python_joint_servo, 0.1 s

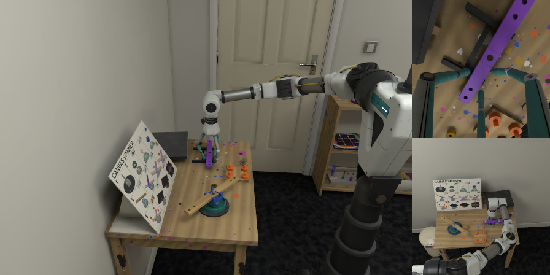R joints 53 53 -58 62 -109 81 1, 581 -442 25, 0 0 -100, -100 -5 0, 56, tips 0 -34 199, 29 17 200, -30 17 199. Torso joints 436. Base. Camera 506 871 900, 7 -86 -50, -100 -7 0
arm.servo_j([0.932, 0.933, -1.016, 1.077, -1.907, 1.409, 0.013])
arm.gripper.move(0.056)
arm.move_thumb(0.000, -0.034, 0.199)
arm.move_index(0.029, 0.017, 0.200)
arm.move_middle(-0.030, 0.017, 0.199)
torso.move(0.436)
base.move(0.000, 0.000, 0.000)

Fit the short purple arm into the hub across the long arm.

arm.gripper.move(0.048)
arm.move_thumb(0.000, -0.030, 0.199)
arm.move_index(0.026, 0.014, 0.199)
arm.move_middle(-0.027, 0.016, 0.199)
